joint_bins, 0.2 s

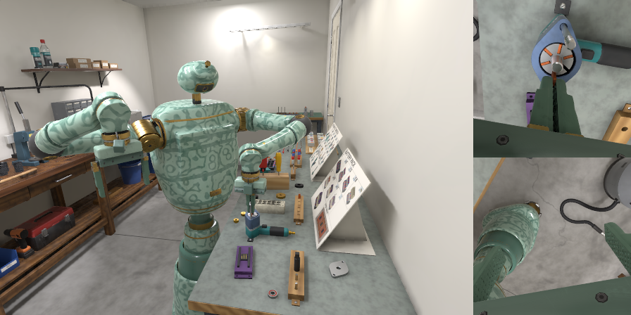R joints 152 85 -121 120 162 -141 91, 328 -413 325, 0 0 -100, 0 -100 0, 110. L joints 96 16 -103 111 111 -91 68, 366 11 116, 1 -2 -100, 82 57 0, 2. Torso joints 374. Base. Camera 1080 -610 613, -75 59 -29, 63 78 -4

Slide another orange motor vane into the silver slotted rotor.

128 128 128 128 128 128 128 255 123 127 126 126 121 130 127 0 128 128 128 128
